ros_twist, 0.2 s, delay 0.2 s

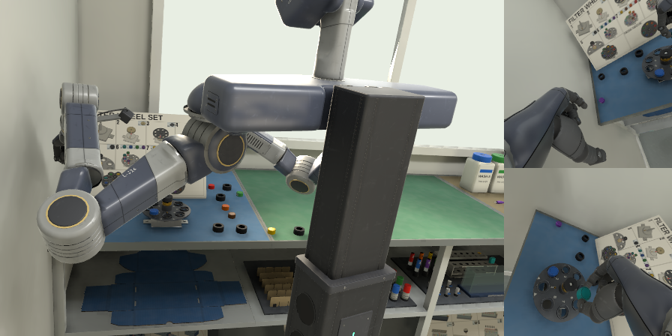R 497 129 141, -1 0 -100, 65 76 -1, 10, tips 15 29 124, 16 63 125, 7 44 66, -10 41 59, -21 40 54. L 373 421 216, 0 0 -100, -100 0 0, 54, tips 15 1 124, 15 -94 125, 6 -43 75, -10 -40 66, -21 -39 59. Base. Camera -666 556 613, 82 -48 -32, -47 -88 11

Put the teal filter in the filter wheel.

right_twist: {linear: {x: 0.021, y: 0.119, z: -0.136}, angular: {x: 0.00, y: 0.00, z: 0.00}}
right_gripper: {position: 0.000}
right_thumb: {thumb_x: 0.000, thumb_y: 0.000, thumb_z: 0.000}
right_index: {index_x: 0.000, index_y: 0.000, index_z: 0.000}
right_middle: {middle_x: 0.000, middle_y: 0.003, middle_z: -0.008}
right_ring: {ring_x: 0.000, ring_y: 0.004, ring_z: -0.007}
right_little: {little_x: -0.002, little_y: 0.004, little_z: -0.009}
left_twist: {linear: {x: 0.000, y: 0.000, z: 0.000}, angular: {x: 0.00, y: 0.00, z: 0.00}}
left_gripper: {position: 0.055}
left_thumb: {thumb_x: 0.000, thumb_y: 0.000, thumb_z: 0.000}
left_index: {index_x: 0.000, index_y: 0.000, index_z: 0.000}
left_middle: {middle_x: 0.000, middle_y: 0.000, middle_z: 0.000}
left_ring: {ring_x: 0.000, ring_y: 0.000, ring_z: 0.000}
left_little: {little_x: 0.000, little_y: 0.000, little_z: 0.000}
cmd_vel: {linear: {x: 0.000, y: 0.000}, angular: {z: 0.00}}
